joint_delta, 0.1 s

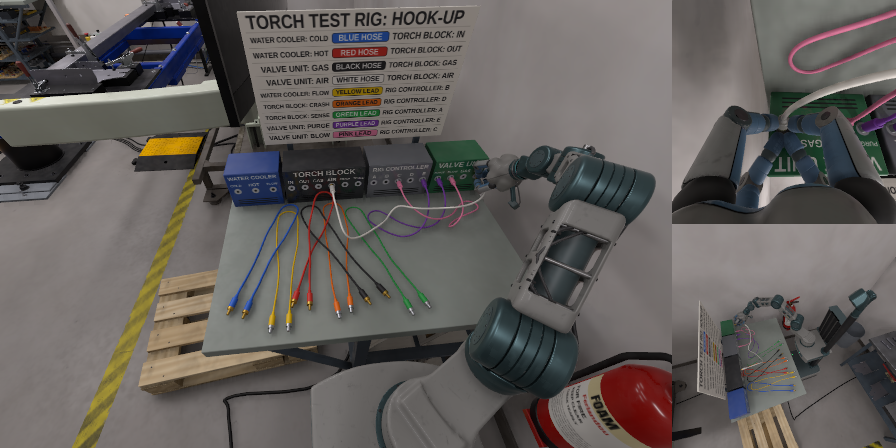R joints 62 -22 44 78 -30 20 -67, 700 -400 88, 69 4 -72, 47 73 49, 12, tips 0 -21 156, 19 0 155, 0 10 151, -10 0 151. Torso joints 578. Base. Head -6 49. Camera 18 155 687, 66 -7 -75, -10 -100 0

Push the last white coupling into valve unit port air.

R498502504493499502501488t500510495i484501491m500494496r506500496 B500500500 E500500
